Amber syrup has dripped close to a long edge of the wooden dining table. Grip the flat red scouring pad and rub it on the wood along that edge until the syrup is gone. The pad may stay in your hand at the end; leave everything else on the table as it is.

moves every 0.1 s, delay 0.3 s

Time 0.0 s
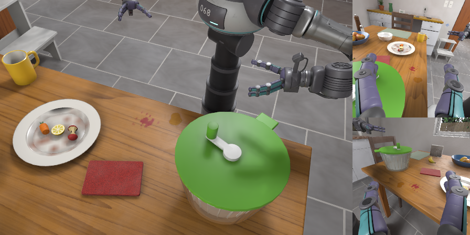C549 R467618459527507404404489473083t500450596i508549597m492549597e488612545 L546603367404514523522496597083t500550596i508451597m492451597e627606395

hold
Le501495500
Le503486501
Le503481501
Le502480500
Re500498500 Le500481500
Le500482501
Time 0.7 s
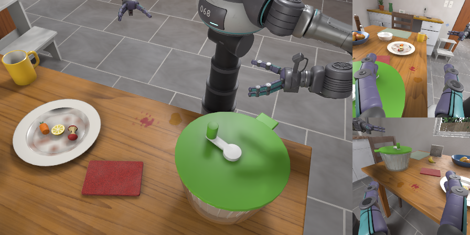C549 R467618459527507404404489472083t500450596i508549597m492549597e488613545 L546603367404514523522496597083t500550596i508451597m492451597e628603395

Le499482500
Le498481500
Le497480500
Le497482500
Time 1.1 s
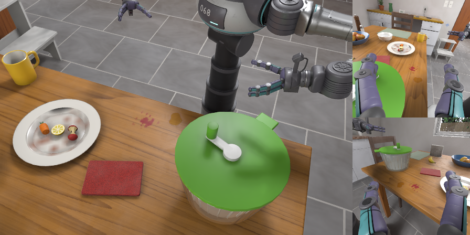C549 R467618459527507404404489472083t500450596i508549597m492549597e488612545 L546603367404514523522496597083t500550596i508451597m492451597e628595395

Le495480499
Le494479499
Le493479499
Le492480499
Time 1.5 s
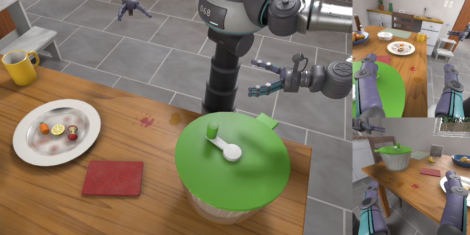C549 R467618459527507404404489472083t500450596i508549597m492549597e488612545 L546603367404514523522496597083t500550596i508451597m492451597e627586395

Lt500498500i500502500m500502500e491481499
L497500500500499500500t500495500i500505500m500505500
L492500500500497500500t500492500i500508500m500508500
L485501500500495499500t500490500i500510500m500510500
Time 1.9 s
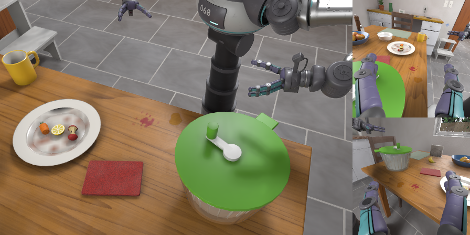C549 R467618459527507404404489472083t500450596i508549597m492549597e488612545 L546603367404514523522496597083t500550596i508451597m492451597e624577394

L478502500500492499500t500489500i500511500m500511500
L470503500500489499500t500491500i500510500m500510500
L463504500500486499500t500493500i500504500m500504500
L457507499500484498500i500504500m500504500
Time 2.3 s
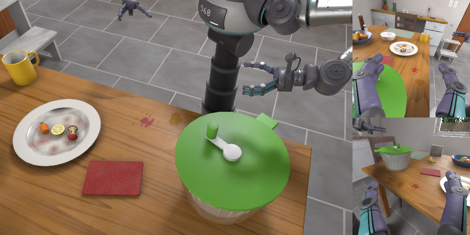C549 R467618459527507404404489472083t500450596i508549597m492549597e488612545 L541603367403515517517496599069t500541596i508460597m492460597e622576393

L453509498500482497500t500498501i500506500m500506500
L452511497501481497500t500505500i500501500m500501500
L453513496501481496500t500502500i500501500m500501500e456551464
L453516495500482495500t500498499e446545470
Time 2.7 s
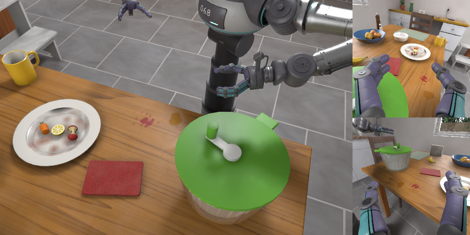C549 R467618459527507404404489472083t500450596i508549597m492549597e488612545 L524606366402517496496496600054t500533596i508467597m492467597e619584385

L453518495500482495500t500488499i500508499m500508499e439539478
L455521494501482495500t500498500i500500499m500500499e438537488
L458524493501482495500t500500499i500499500m500499500
L460528493501482494500t500503500
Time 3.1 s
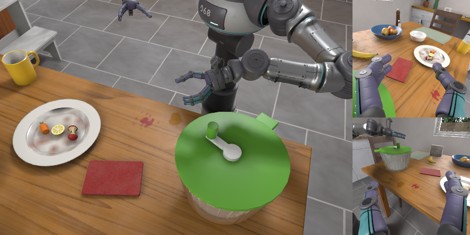C549 R467618459527507404404489472083t500450596i508549597m492549597e488612545 L501613364408524468466496594050t500531596i508470597m492470597e594608368

L462531492502483494500
L466534491503483493500
L469536490503484492500
L473539488504485491500e460513520
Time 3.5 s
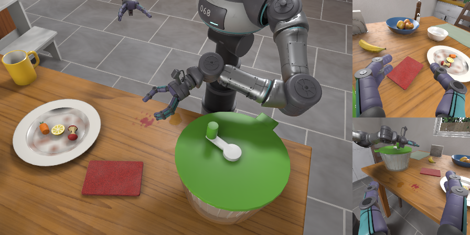C549 R467618459527507404404489472083t500450596i508549597m492549597e488612545 L485623360420531448445498583050t500531596i508470597m492470597e575618367

L500500498500500500500
hold
hold
hold
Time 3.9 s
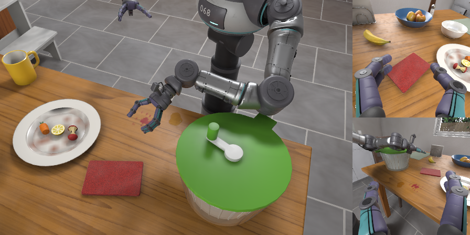C549 R467618459527507404404490472083t500450596i508549597m492549597e488612545 L478631358430537439434500575050t500531596i508470597m492470597e562622371

hold
hold
hold
hold
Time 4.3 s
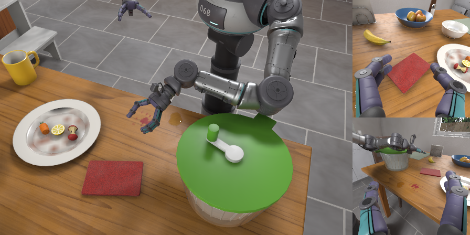C549 R467618459527507404404489473083t500450596i508549597m492549597e488612545 L478631358430537438434500575050t500531596i508470597m492470597e561622371

hold
hold
hold
hold
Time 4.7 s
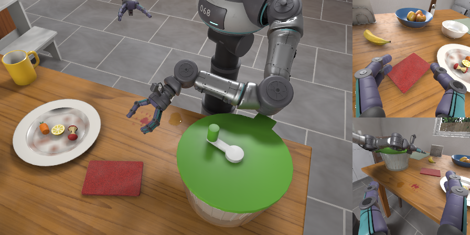C549 R467618459527507404404489473083t500450596i508549597m492549597e488612545 L478631358430537438434500575050t500531596i508470597m492470597e561622371

hold
hold
hold
hold
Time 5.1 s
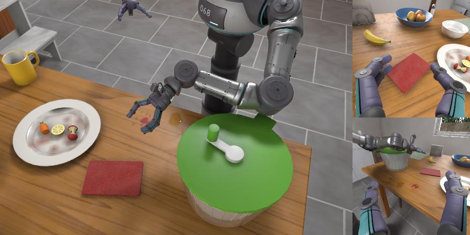C549 R467618459527507404404489473083t500450596i508549597m492549597e488612545 L478631358430537438434500575050t500531596i508470597m492470597e561622371

hold
hold
hold
Le500488495
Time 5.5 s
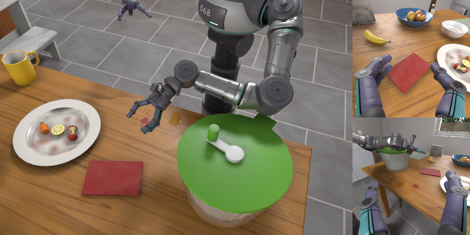C549 R467618459527507404404489473083t500450596i508549597m492549597e488612545 L478631358430537438434500575050t500531596i508470597m492470597e561622371

Le500477491
Le498473491
L500500501e498472492
Le496471494
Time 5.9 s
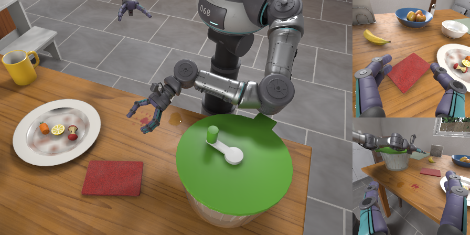C549 R467618459527507404404489472083t500450596i508549597m492549597e488612545 L478631358430537438434500575050t500531596i508470597m492470597e561620370

Le495471496
Le494471498
Le492471500
Le491472503
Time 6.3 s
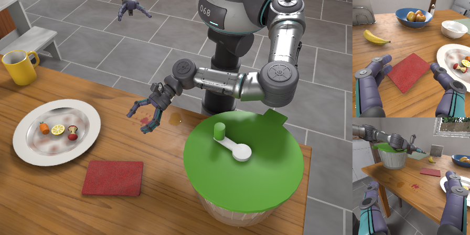C549 R467618459527507404404489472083t500450596i508549597m492549597e488612545 L478631358430536439434500575050t500531596i508470597m492470597e560608367

Le491473504
Le490473506
Le487472509
L501500500e488474510
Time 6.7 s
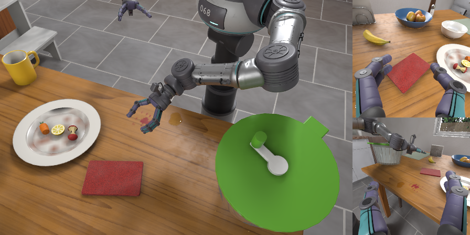C549 R467618459527507404404489472083t500450596i508549597m492549597e488612545 L478631358430536439434500575050t500531596i508470597m492470597e557596367

L501500499e492485507
hold
hold
hold
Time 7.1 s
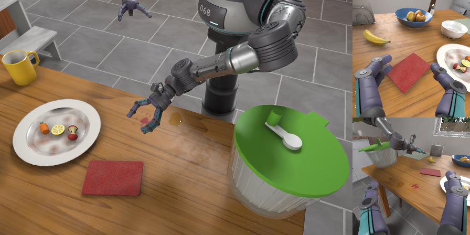C549 R467618459527507404404490472083t500450596i508549597m492549597e488612545 L478631358430536439434500575050t500531596i508470597m492470597e552584370

hold
hold
hold
hold
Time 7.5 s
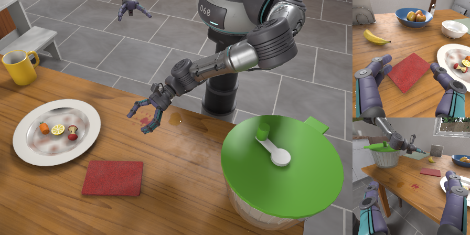C549 R467618459527507404404489472083t500450596i508549597m492549597e488612545 L478631357430537439434500575050t500531596i508470597m492470597e551583371

L496502498501499499500
L491504495502498497500
L483510491503496495500
L478518487504494493500
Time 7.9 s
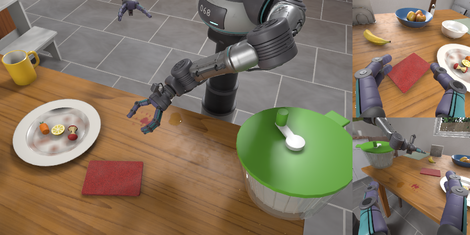C549 R467618459527507404404489472083t500450596i508549597m492549597e488612545 L477632357431537439434500575050t500531596i508470597m492470597e551583371

L479527486504493491500
L482534487505492490500
L488538489506492491500
L493539491505492491500
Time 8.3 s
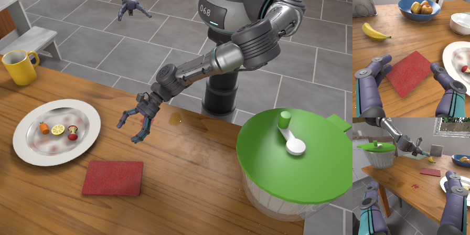C549 R467618459527507404404489472083t500450596i508549597m492549597e488612545 L470638353438546436429502570050t500531596i508470597m492470597e544586374

L497535493504493492500
L499530495504494493500
L501521496503496495500
L501513498502497497500
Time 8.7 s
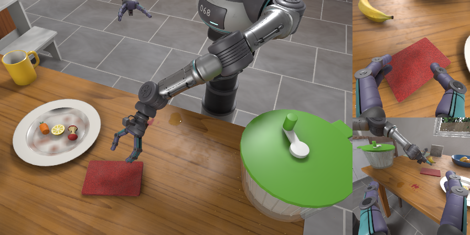C549 R467618459527507404404489472083t500450596i508549597m492549597e488612545 L466654348453559434422507562050t500531596i508470597m492470597e533597381

hold
hold
hold
hold
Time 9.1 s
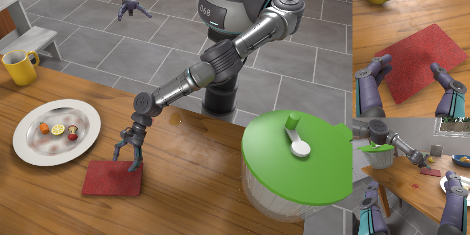C549 R467618459527507404404489472083t500450596i508549597m492549597e488612545 L466663347461564434419510558050t500531596i508470597m492470597e530607387

hold
L500500499
hold
hold
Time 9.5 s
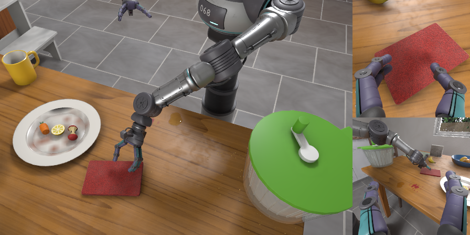C549 R467618459527507404404489472083t500450596i508549597m492549597e488612545 L466663347461564434419510557050t500531596i508470597m492470597e529607387

L500499500
hold
hold
hold
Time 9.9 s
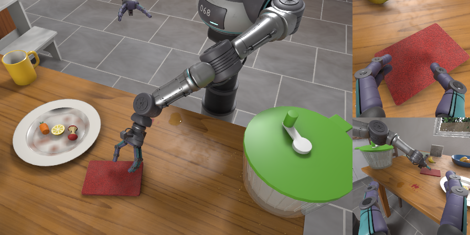C549 R467618459527507404404489472083t500450596i508549597m492549597e488612545 L466663347461564434419510557050t500531596i508470597m492470597e529607387

hold
hold
hold
hold
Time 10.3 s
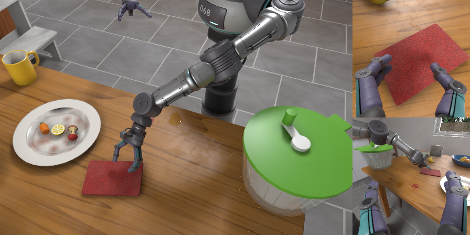C549 R467618459527507404404489472083t500450596i508549597m492549597e488612545 L466663347461564434419510557050t500531596i508470597m492470597e529607387

hold
hold
hold
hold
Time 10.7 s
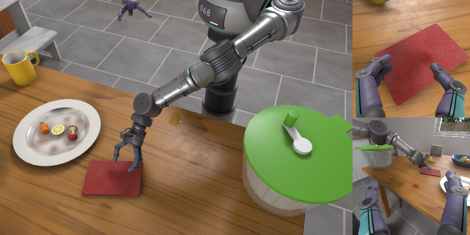C549 R467618459527507404404489472083t500450596i508549597m492549597e488612545 L466663347461564434419510557050t500531596i508470597m492470597e529607387

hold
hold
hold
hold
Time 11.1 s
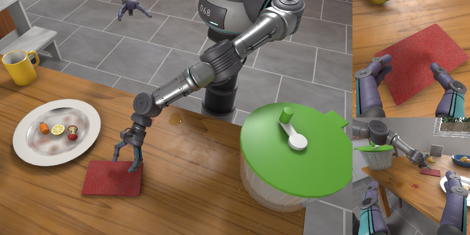C549 R467618459527507404404489472083t500450596i508549597m492549597e488612545 L466663347461564434419510557050t500531596i508470597m492470597e529607387

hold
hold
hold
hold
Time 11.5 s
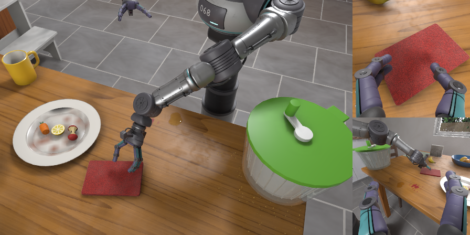C549 R467618459527507404404489472083t500450596i508549597m492549597e488612545 L466663347461564434419510557050t500531596i508470597m492470597e529607387

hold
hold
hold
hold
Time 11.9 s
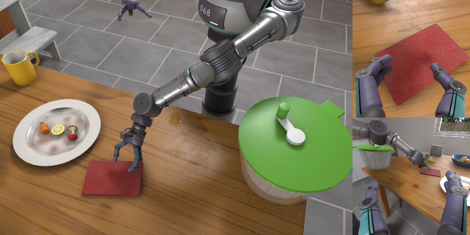C549 R467618459527507404404489472083t500450596i508549597m492549597e488612545 L466663347461564434419510557050t500531596i508470597m492470597e529607387

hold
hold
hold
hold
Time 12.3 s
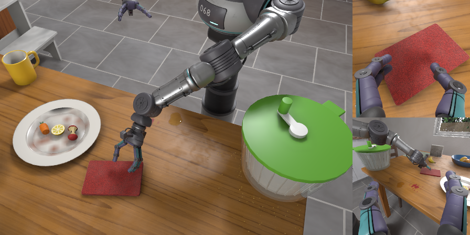C549 R467618459527507404404489472083t500450596i508549597m492549597e488612545 L466663347461564434419510557050t500531596i508470597m492470597e529607387

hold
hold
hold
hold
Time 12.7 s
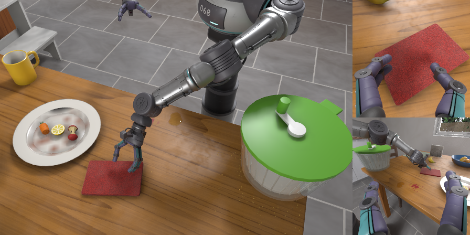C549 R467618459527507404404489472083t500450596i508549597m492549597e488612545 L466663347461564434419510557050t500531596i508470597m492470597e529607387

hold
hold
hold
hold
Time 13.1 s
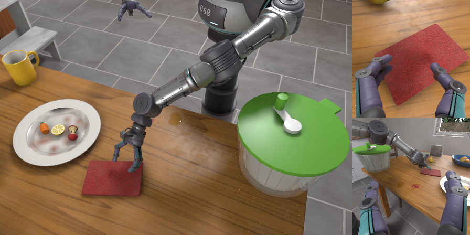C549 R467618459527507404404489472083t500450596i508549597m492549597e488612545 L466663347461564434419510557050t500531596i508470597m492470597e529607387

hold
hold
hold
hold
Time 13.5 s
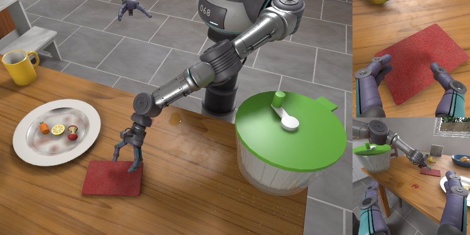C549 R467618459527507404404489472083t500450596i508549597m492549597e488612545 L466663347461564434419510557050t500531596i508470597m492470597e529607387

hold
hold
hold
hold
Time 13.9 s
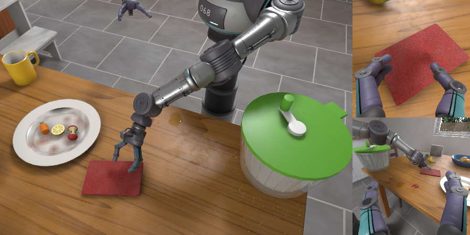C549 R467618459527507404404489472083t500450596i508549597m492549597e488612545 L466663347461564434419510557050t500531596i508470597m492470597e529607387

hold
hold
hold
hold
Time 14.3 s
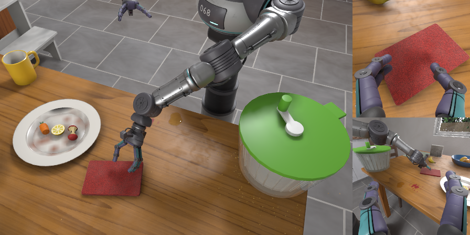C549 R467618459527507404404489472083t500450596i508549597m492549597e488612545 L466663347461564434419510557050t500531596i508470597m492470597e529607387

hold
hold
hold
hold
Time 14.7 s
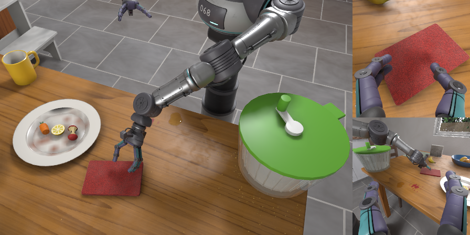C549 R467618459527507404404489472083t500450596i508549597m492549597e488612545 L466663347461564434419510557050t500531596i508470597m492470597e529607387

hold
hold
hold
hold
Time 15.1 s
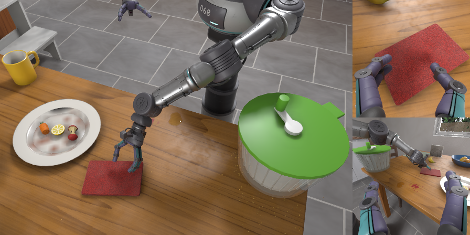C549 R467618459527507404404489472083t500450596i508549597m492549597e488612545 L466663347461564434419510557050t500531596i508470597m492470597e529607387

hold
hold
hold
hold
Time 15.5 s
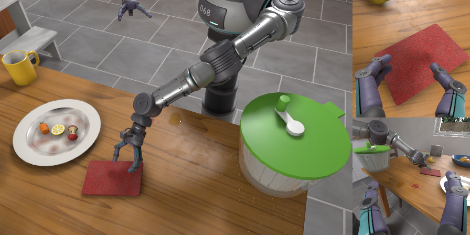C549 R467618459527507404404489472083t500450596i508549597m492549597e488612545 L466663347461564434419510557050t500531596i508470597m492470597e529607387

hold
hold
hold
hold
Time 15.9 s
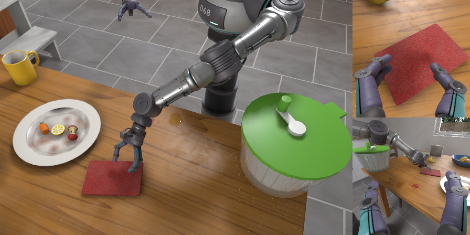C549 R467618459527507404404489472083t500450596i508549597m492549597e488612545 L466663347461564434419510557050t500531596i508470597m492470597e529607387

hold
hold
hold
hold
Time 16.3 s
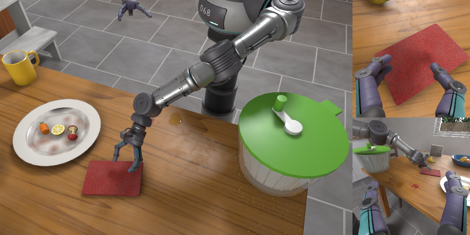C549 R467618459527507404404489472083t500450596i508549597m492549597e488612545 L466663347461564434419510557050t500531596i508470597m492470597e529607387

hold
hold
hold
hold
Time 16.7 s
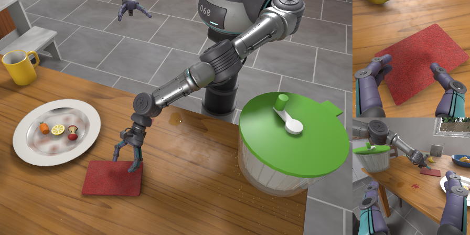C549 R467618459527507404404489472083t500450596i508549597m492549597e488612545 L466663347461564434419510557050t500531596i508470597m492470597e529607387

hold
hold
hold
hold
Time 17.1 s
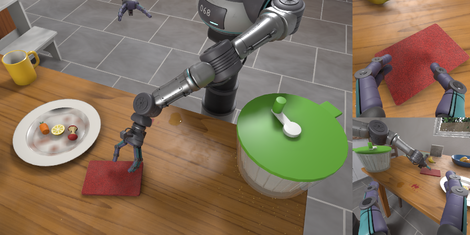C549 R467618459527507404404489472083t500450596i508549597m492549597e488612545 L466663347461564434419510557050t500531596i508470597m492470597e529607387

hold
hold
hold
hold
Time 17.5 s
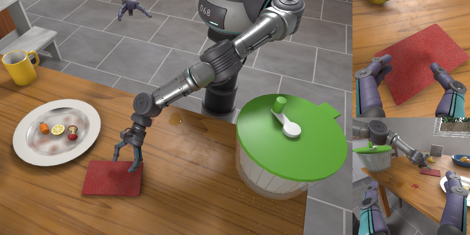C549 R467618459527507404404489472083t500450596i508549597m492549597e488612545 L466663347461564434419510557050t500531596i508470597m492470597e529607387

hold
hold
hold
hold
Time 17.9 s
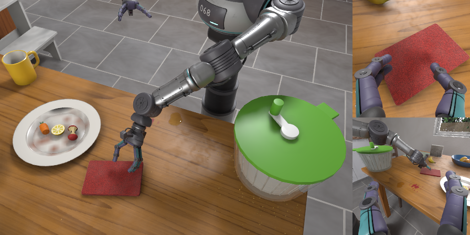C549 R467618459527507404404489472083t500450596i508549597m492549597e488612545 L466663347461564434419510557050t500531596i508470597m492470597e529607387

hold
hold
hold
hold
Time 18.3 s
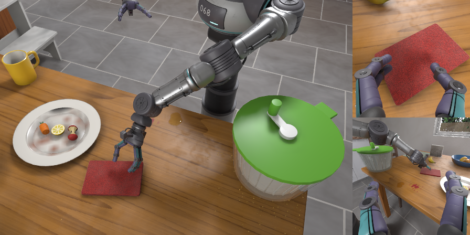C549 R467618459527507404404489472083t500450596i508549597m492549597e488612545 L466663347461564434419510557050t500531596i508470597m492470597e529607387

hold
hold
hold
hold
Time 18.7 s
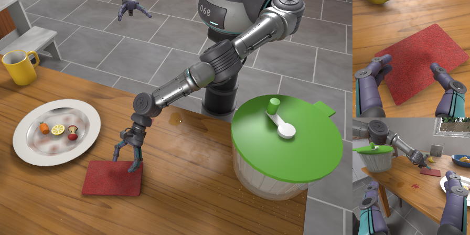C549 R467618459527507404404489472083t500450596i508549597m492549597e488612545 L466663347461564434419510557050t500531596i508470597m492470597e529607387

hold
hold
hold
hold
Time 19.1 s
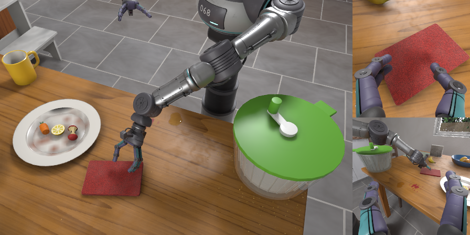C549 R467618459527507404404489472083t500450596i508549597m492549597e488612545 L466663347461564434419510557050t500531596i508470597m492470597e529607387

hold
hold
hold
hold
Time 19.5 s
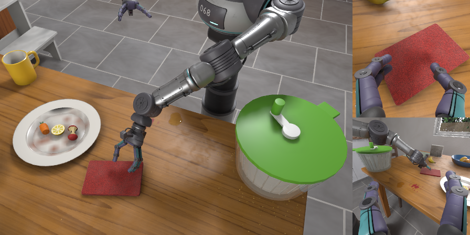C549 R467618459527507404404489472083t500450596i508549597m492549597e488612545 L466663347461564434419510557050t500531596i508470597m492470597e529607387

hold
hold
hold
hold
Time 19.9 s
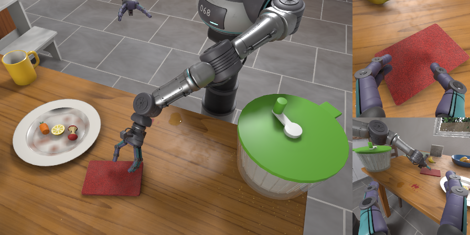C549 R467618459527507404404489472083t500450596i508549597m492549597e488612545 L466663347461564434419510557050t500531596i508470597m492470597e529607387

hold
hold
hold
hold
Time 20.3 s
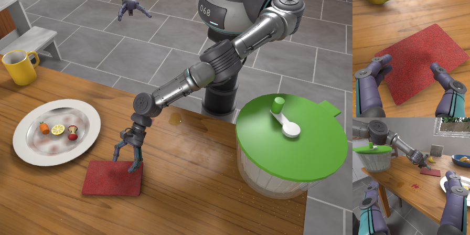C549 R467618459527507404404489472083t500450596i508549597m492549597e488612545 L466663347461564434419510557050t500531596i508470597m492470597e529607387

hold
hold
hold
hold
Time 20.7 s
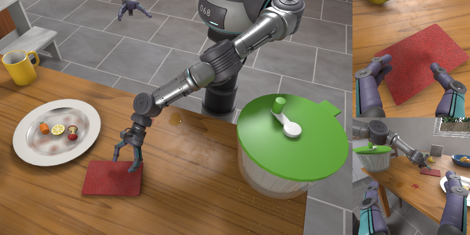C549 R467618459527507404404489472083t500450596i508549597m492549597e488612545 L466663347461564434419510557050t500531596i508470597m492470597e529607387

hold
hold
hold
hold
